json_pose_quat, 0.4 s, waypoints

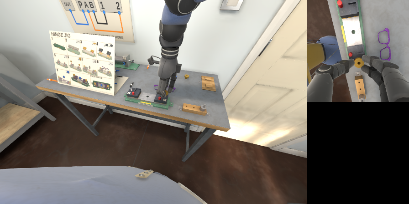R 492 114 86, 2 0 -100, 99 -11 2, 19, tips 0 -21 176, 15 20 178, -15 20 178. Base. Camera 127 28 426, 61 25 -75, 38 -93 0
{"arm": {"position": [0.492, 0.114, 0.086], "rotation": [0.004, 0.744, 0.668, 0.008], "gripper": 0.019, "thumb": [0.000, -0.021, 0.176], "index": [0.015, 0.020, 0.178], "middle": [-0.015, 0.020, 0.178]}, "base": [0.000, 0.000, 0.000]}

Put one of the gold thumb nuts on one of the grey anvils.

{"arm": {"position": [0.493, 0.113, 0.084], "rotation": [0.003, 0.744, 0.668, 0.008], "gripper": 0.004, "thumb": [0.000, -0.011, 0.172], "index": [0.015, 0.012, 0.175], "middle": [-0.015, 0.012, 0.175]}}
